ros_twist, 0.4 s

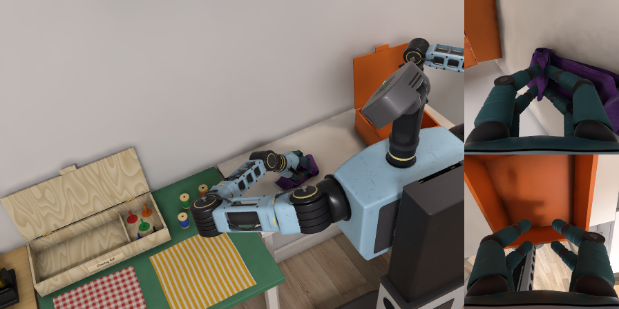R 412 -334 955, -1 1 -100, -26 -96 0, 28, tips 19 -22 131, 19 22 131, -19 22 131, -19 -22 131. L 453 41 834, 18 -74 -64, -14 63 -76, 1, tips 18 11 130, 19 -6 132, -19 -10 133, -19 9 131. Base. Camera -580 602 2042, 69 -21 -69, -40 -91 -12

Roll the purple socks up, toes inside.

right_twist: {linear: {x: 0.000, y: 0.000, z: 0.000}, angular: {x: 0.00, y: 0.00, z: 0.00}}
right_gripper: {position: 0.028}
right_thumb: {thumb_x: 0.000, thumb_y: 0.000, thumb_z: 0.000}
right_index: {index_x: 0.000, index_y: 0.000, index_z: 0.000}
right_middle: {middle_x: 0.000, middle_y: 0.000, middle_z: 0.000}
right_ring: {ring_x: 0.000, ring_y: 0.000, ring_z: 0.000}
left_twist: {linear: {x: -0.004, y: 0.011, z: 0.011}, angular: {x: 0.00, y: 0.00, z: 0.00}}
left_gripper: {position: 0.000}
left_thumb: {thumb_x: 0.000, thumb_y: 0.054, thumb_z: 0.035}
left_index: {index_x: 0.000, index_y: -0.063, index_z: 0.064}
left_middle: {middle_x: 0.000, middle_y: -0.063, middle_z: 0.068}
left_ring: {ring_x: 0.000, ring_y: 0.064, ring_z: 0.064}
cmd_vel: {linear: {x: 0.000, y: 0.000}, angular: {z: 0.000}}
